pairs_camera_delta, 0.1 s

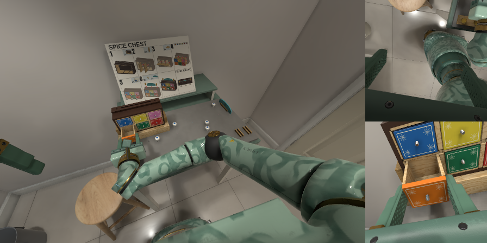R -231 74 528, -34 -50 79, 94 -25 24, 55. L -327 96 211, 0 67 74, 96 -20 18, 110. Base. Head -16 48. Camera 1346, 0 -67 -74

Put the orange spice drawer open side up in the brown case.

R: position x=-5 y=-12 z=+10 rotation rx=+0.1 ry=+0.0 rz=+0.0 grip=-10 | L: position x=+0 y=+0 z=+0 | base forward=+0 left=+0 turn_left=+0.0 | head pan=+0.2 tilt=+0.0
